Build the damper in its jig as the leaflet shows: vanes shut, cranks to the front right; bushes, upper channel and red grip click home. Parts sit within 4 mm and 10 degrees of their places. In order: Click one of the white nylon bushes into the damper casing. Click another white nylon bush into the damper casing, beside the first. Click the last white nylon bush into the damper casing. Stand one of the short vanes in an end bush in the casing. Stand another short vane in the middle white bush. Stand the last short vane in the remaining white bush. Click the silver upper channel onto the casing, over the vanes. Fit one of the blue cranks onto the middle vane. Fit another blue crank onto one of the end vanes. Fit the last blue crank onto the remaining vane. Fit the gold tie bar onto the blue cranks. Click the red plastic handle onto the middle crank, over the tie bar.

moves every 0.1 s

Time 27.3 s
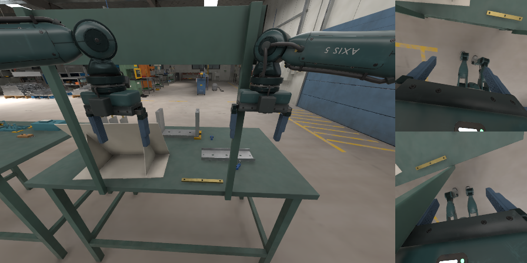C526 R540545334499600500599501487110e592504280 L454546324501600500599499486110e394503280 E508526

hold
B497497499
B490490497
B481482494
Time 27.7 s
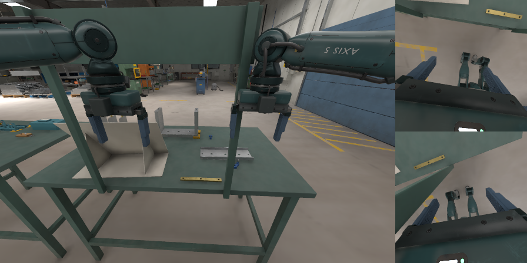C526 R540545334499600500599501487110e591504281 L454546324501600500599499486110e394503281 E508526

B476477492
B476477492
B481482494
B490490497
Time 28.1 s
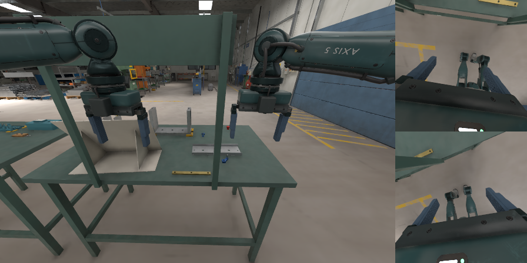C526 R540545334499600500599501487110e591504281 L454545324500600500599500486110e393503281 E508526

B498496498
B500496496
B499491492
B497485488
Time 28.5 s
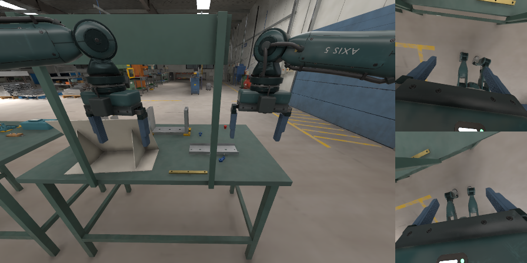C526 R540545334499600500599501487110e591504281 L454546324501600500599499486110e394503280 E508526

B496480485
B495476481
B494473478
B493469476
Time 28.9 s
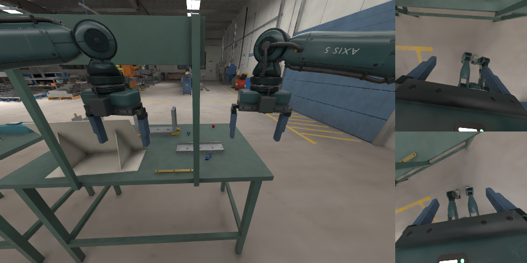C526 R540545334499600500599501487110e590504281 L454546324501600500599499486110e392503280 E508526

B492466474
B492464472
B492463471
B492463470
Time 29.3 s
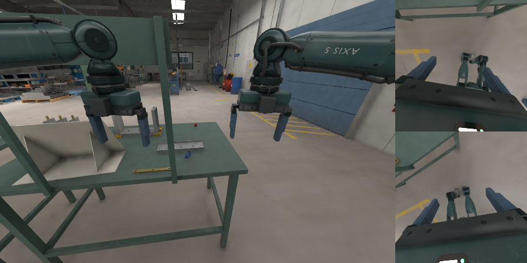C526 R540545334499600500599501486110e589504282 L454546324501600500599499486110e392503280 E508526

B491462469
B491462469
B492462470
B492464472
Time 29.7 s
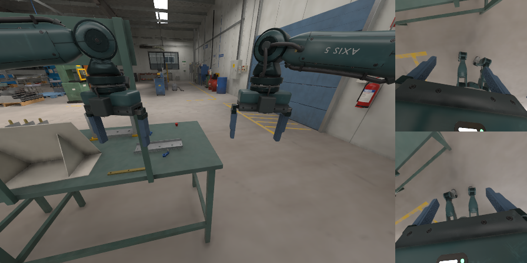C526 R540545334499600500599501487110e589504282 L454546324500600500599500486110e392503280 E508526

B493466473
B493469475
B494471477
B494475480
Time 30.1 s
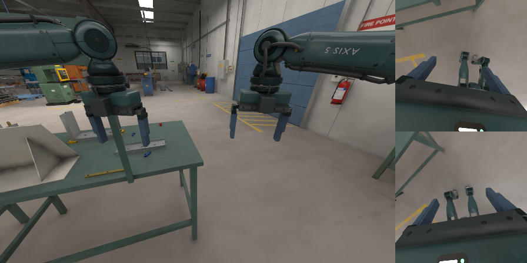C526 R540545334499600500599501487110e590504281 L454546324500600500599500486110e392503280 E508526

B495479483
B497483487
B498487490
B499492494
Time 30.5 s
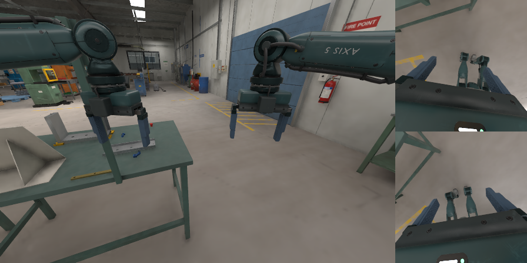C526 R540545334499600500599501487110e591504280 L454546324500600500599500486110e393503280 E508526

hold
B502497500
B506493500
B511488500
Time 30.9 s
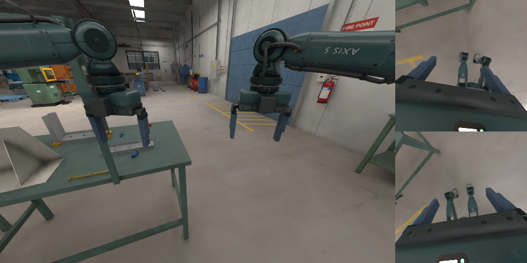C526 R540545334499600500599501487110e592504280 L454546324501600500599499486110e394503280 E508526

B516483500
B520479500
B524474500
B527471500
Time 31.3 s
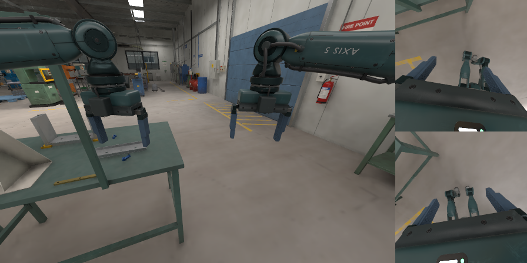C526 R540545334499600500599501487110e590504279 L454546324501600500599499486110e393503279 E508526

B530468500
B533465500
B535463500
B536462500
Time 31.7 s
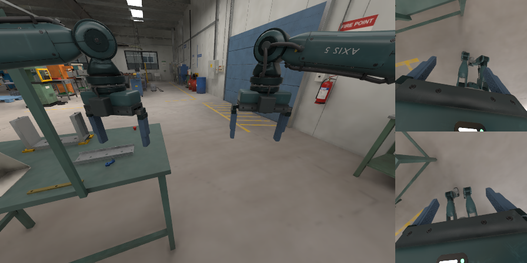C526 R540545334499600500599501487110e590504279 L454546324501600500599499486110e392503279 E508526

B536462500
B536462500
B535463500
B534464500
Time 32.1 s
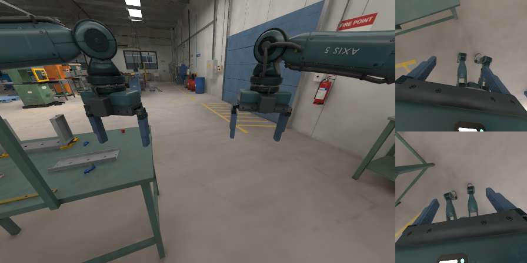C526 R540545334499600500599501487110e590504279 L454546324501600500599499486110e392503279 E508526

B532466501
B530468501
B527472500
B523475500
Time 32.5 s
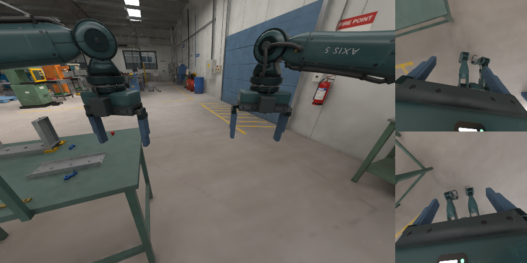C526 R540545334499600500599501487110e590504279 L454546324500600500599500486110e393503279 E508526

B519480500
B515484500
B511489500
B506494500
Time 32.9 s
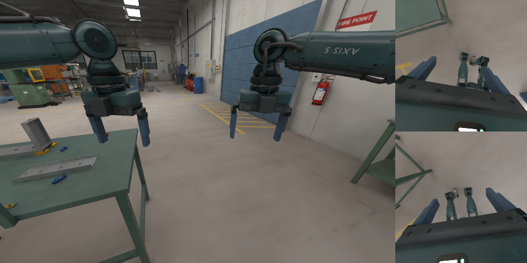C526 R540545334499600500599501487110e591504280 L454546324500600500599500486110e394503280 E508526

hold
B503499501
B507498503
B512496505
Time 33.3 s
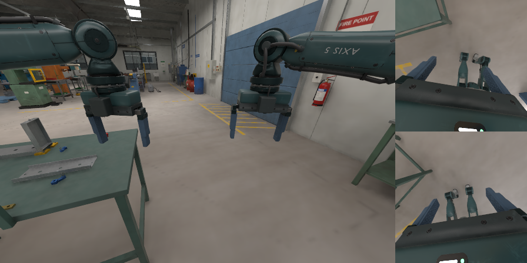C526 R540545334499600500599501487110e592504280 L454546324501600500599499486110e394503280 E508526

B516495507
B520494508
B524493510
B528492511
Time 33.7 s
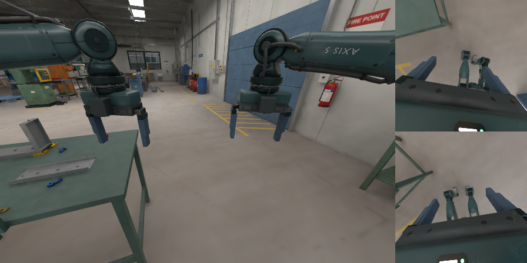C526 R540545334499600500599501487110e592504278 L454546324501600500599499486110e394503279 E508526

B532491513
B536490515
B540489516
B543488517
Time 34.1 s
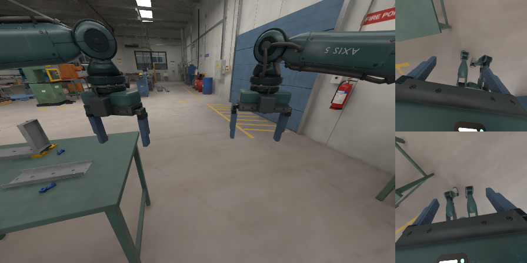C526 R540545334499600500599501487110e591504278 L454546324501600500599499486110e394503279 E508526

B546487519
B550486521
B553485522
B556485522
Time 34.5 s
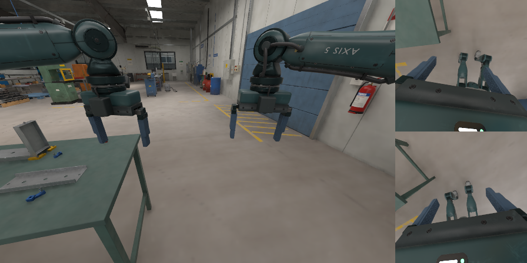C526 R540545334499600500599501487110e591504277 L454546324501600500599499486110e393503278 E508526

B558484523
B561483525
B564483526
B566482527
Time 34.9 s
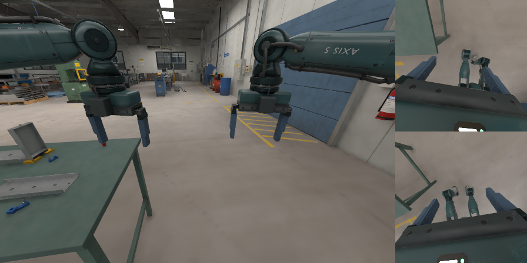C526 R540545334499600500599501487110e591504276 L454545324501600500599499486110e393503278 E508526

B568482527
B569481528
B571481529
B572481530
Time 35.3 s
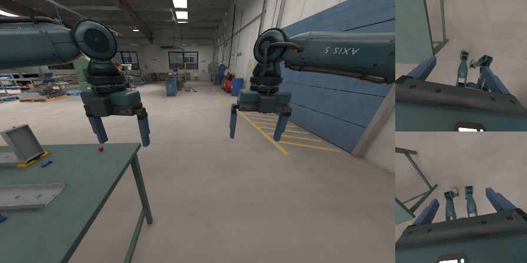C526 R540545334499600500599501487110e591504276 L454546324501600500599499486110e393503278 E508526

B574480530
B574480530
B575480530
B575480531
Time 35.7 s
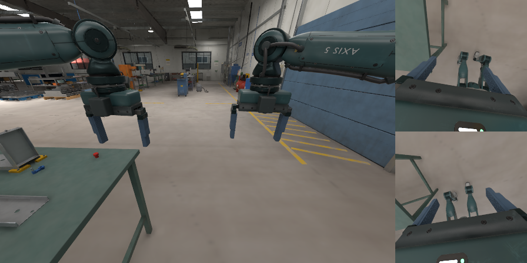C526 R540545334499600500599501487110e591504275 L454546324501600500599499486110e393503278 E508526

B576480531
B575480531
B575480530
B574480530
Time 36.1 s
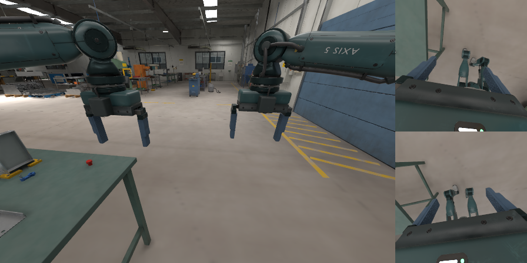C526 R540545334499600500599501487110e591504275 L454546324501600500599499486110e393503278 E508526

B574480530
B573481530
B572481529
B570481528
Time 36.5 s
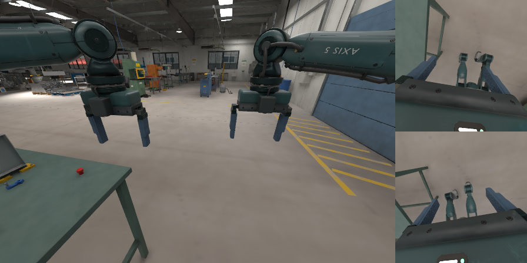C526 R540545334499600500599501487110e591504276 L454546324501600500599499486110e393503278 E508526

B568481528
B565482527
B563483526
B562484525
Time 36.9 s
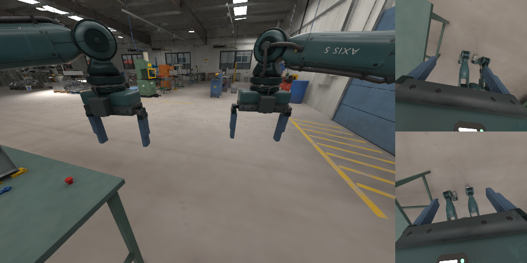C526 R540545334499600500599501487110e591504276 L454546324501600500599499486110e393503278 E508526

B559484524
B556484523
B553485522
B550486520
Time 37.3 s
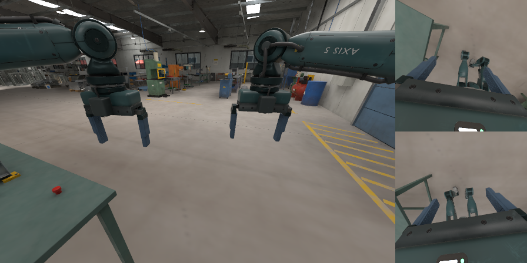C526 R540545334499600500599501487110e591504277 L454546324501600500599499486110e393503278 E508526

B547487519
B544488518
B540489516
B536490514
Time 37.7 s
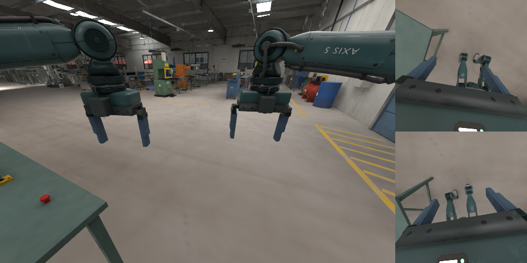C526 R540545334499600500599501487110e591504278 L454546324501600500599499486110e394503279 E508526

B532491513
B529492512
B525493511
B521494509
